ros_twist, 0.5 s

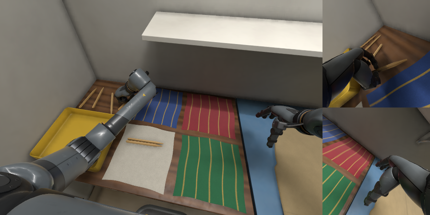R 462 -294 186, 0 0 -100, 100 -1 0, 96, tips 17 -13 122, 29 106 123, 6 107 125, -18 107 121. L 604 300 41, 2 -2 -100, -9 -100 2, 0, tips 17 -34 108, 25 -56 109, 6 -45 65, -13 -42 58. Base. Head 11 50. Camera 125 15 628, 62 13 -77, 20 -98 0

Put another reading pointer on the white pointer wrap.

right_twist: {linear: {x: 0.000, y: 0.000, z: 0.000}, angular: {x: 0.00, y: 0.00, z: 0.00}}
right_gripper: {position: 0.096}
right_thumb: {thumb_x: 0.000, thumb_y: 0.000, thumb_z: 0.000}
right_index: {index_x: 0.000, index_y: 0.000, index_z: 0.000}
right_middle: {middle_x: 0.000, middle_y: 0.000, middle_z: 0.000}
right_ring: {ring_x: 0.000, ring_y: 0.000, ring_z: 0.000}
left_twist: {linear: {x: -0.070, y: -0.087, z: 0.020}, angular: {x: -0.01, y: 0.00, z: -0.56}}
left_gripper: {position: 0.000}
left_thumb: {thumb_x: 0.000, thumb_y: 0.000, thumb_z: 0.000}
left_index: {index_x: 0.000, index_y: 0.000, index_z: 0.000}
left_middle: {middle_x: 0.000, middle_y: 0.000, middle_z: 0.000}
left_ring: {ring_x: 0.000, ring_y: 0.000, ring_z: 0.000}
cmd_vel: {linear: {x: 0.000, y: 0.000}, angular: {z: 0.000}}
head: {pan: 0.00, tilt: 0.00}
